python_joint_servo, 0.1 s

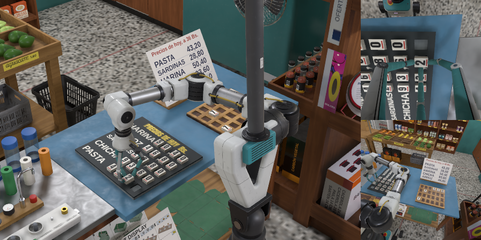R joints 93 -2 -84 80 -95 95 -158, 458 202 38, 0 0 -100, 49 87 0, 26, tips 0 -25 199, 22 14 200, -6 3 199. Torso joints 254. Base. Camera -830 1106 1383, 60 -56 -57, -67 -74 1
arm.servo_j([1.629, -0.042, -1.465, 1.401, -1.659, 1.664, -2.764])
arm.gripper.move(0.026)
arm.move_thumb(0.000, -0.025, 0.199)
arm.move_index(0.022, 0.014, 0.200)
arm.move_middle(-0.006, 0.003, 0.199)
torso.move(0.254)
base.move(0.000, 0.000, 0.000)

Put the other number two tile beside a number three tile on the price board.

arm.servo_j([1.620, -0.043, -1.472, 1.402, -1.666, 1.656, -2.764])
arm.gripper.move(0.011)
arm.move_thumb(0.000, -0.014, 0.196)
arm.move_index(0.011, 0.000, 0.195)
arm.move_middle(-0.005, 0.002, 0.199)
